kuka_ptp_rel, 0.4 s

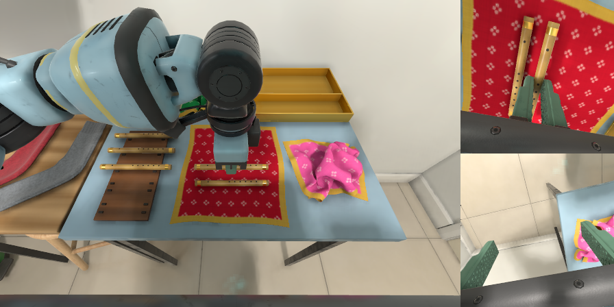R joints 132 82 -58 133 117 -115 57, 336 -364 167, 0 0 -100, 0 100 0, 110. L joints 126 14 -82 106 90 -97 2, 451 -1 36, 0 -1 -100, 100 0 0, 11. Torso joints 217. Base. Head 0 54. Camera 245 0 363, 58 0 -81, 0 -100 0

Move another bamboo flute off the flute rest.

L: PTP_REL {A1 -1.39, A2 -0.17, A3 -1.07, A4 -0.06, A5 -1.70, A6 0.99, A7 -0.04}
L: GRIP(8.2)
